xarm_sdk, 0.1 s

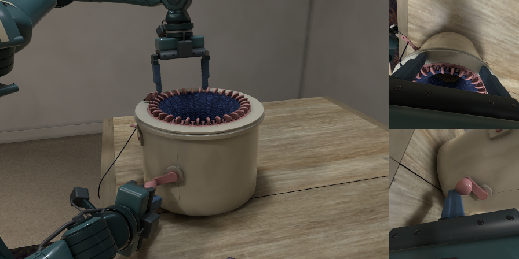R 294 342 59, -21 92 -32, 9 34 93, 0. L 199 593 213, 6 -5 -100, 62 79 0, 110. Camera 643 -69 448, -48 78 -40, 85 52 -2
right.set_servo_cartesian([294.1, 341.8, 59.4, 108.9, -9.1, -170.4])
right.set_gripper_position(0)
left.set_servo_cartesian([199.3, 593.0, 212.6, -180.0, 4.6, 141.9])
left.set_gripper_position(847)

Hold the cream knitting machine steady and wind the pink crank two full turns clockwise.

right.set_servo_cartesian([274.1, 339.8, 81.9, 106.3, -9.5, -167.5])
right.set_gripper_position(3)
left.set_servo_cartesian([199.3, 594.0, 201.7, -179.6, 4.7, 141.9])
left.set_gripper_position(850)
